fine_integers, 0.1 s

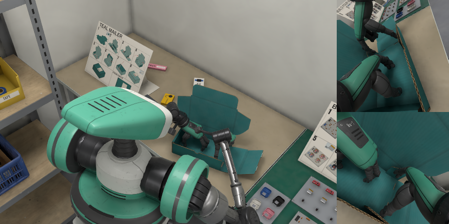R 501 -177 53, -1 0 -100, 100 7 -1, 96, tips 16 -18 121, 23 111 122, 7 104 125, -10 40 66, -21 39 60. L 490 -58 17, 1 0 -100, -22 98 -1, 66, tips 15 -7 124, 24 -86 125, 6 -89 125, -10 -41 65, -21 -39 59. Base. Camera -517 -415 1269, 64 31 -70, 44 -90 0
50112,-17676,5256,-21383,-22939,45,9600,1608,-1762,12089,2253,11073,12216,681,10369,12545,-970,4006,6638,-2146,3877,5974,49043,-5768,1686,-3443,31167,-69,6592,1504,-672,12407,2362,-8625,12531,609,-8904,12474,-974,-4066,6500,-2126,-3877,5873,0,0,0

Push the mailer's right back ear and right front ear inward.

50217,-17189,5222,-21375,-22930,47,9600,1697,-2429,11775,2253,11473,12016,676,10652,12535,-979,4074,6579,-2126,3879,5981,48999,-5535,770,-3464,31202,9,6806,1506,-545,12387,2371,-8847,12537,605,-8814,12486,-990,-4076,6425,-2100,-3874,5878,-11,-7,-2
